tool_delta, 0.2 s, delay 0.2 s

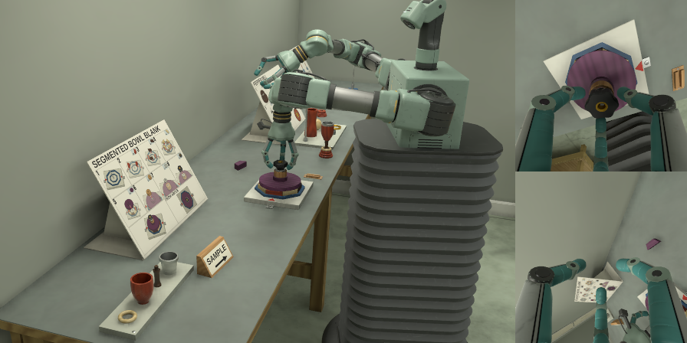R 25 438 2006, -82 57 -6, 54 72 -44, 52, tips 0 -34 146, 29 17 146, -30 17 146. L 87 663 1745, 0 100 0, 17 0 98, 54, tips 0 35 146, 30 -17 147, -30 -18 147. Base. Camera 778, 1 37 93, 100 -1 0

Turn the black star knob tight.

R500500500500500500501t500500500i500501500m500501500 L500500500500500385492t500496500i496502500m504503500 B500500500
